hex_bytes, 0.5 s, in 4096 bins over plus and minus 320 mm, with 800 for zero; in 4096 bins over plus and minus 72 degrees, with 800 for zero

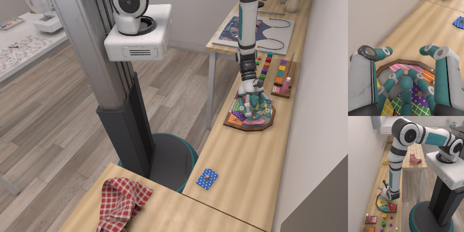R 280 669 595, 8 67 -74, -64 60 48, 46, tips 0 -59 146, 57 -18 147, 7 11 147, 13 -17 93, -12 -4 147. Base. Camera 714, -6 73 68, 100 8 0

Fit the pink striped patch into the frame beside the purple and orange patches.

7F780D8148048047F9CE4800800800800800800800800800800800800800800800800800800
